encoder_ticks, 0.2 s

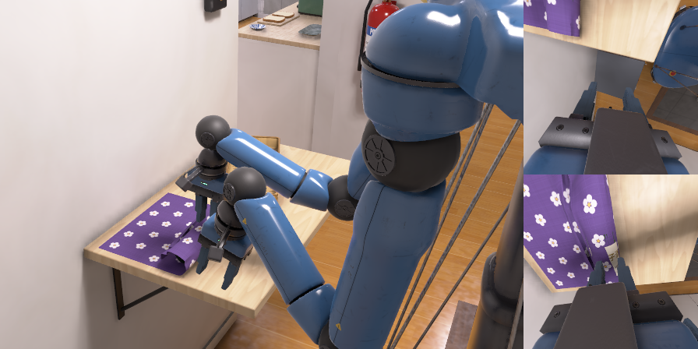R joints -6 17 99 -1 -112 101, 538 -167 89, 7 -1 -100, -99 9 -7, 26. L joints -32 2 121 -8 -108 -66, 425 33 105, 28 -3 -96, -96 8 -28, 50. Torso joints 725. Base. Camera 28 864 828, 30 -83 -48, -93 -36 3
1975,2246,3174,2038,770,3200,26,1683,2066,3430,1961,817,1294,50,725,0,0,2048

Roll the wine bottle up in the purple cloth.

1976,2248,3171,2038,772,3200,26,1676,2054,3441,1960,815,1300,50,725,0,0,2048
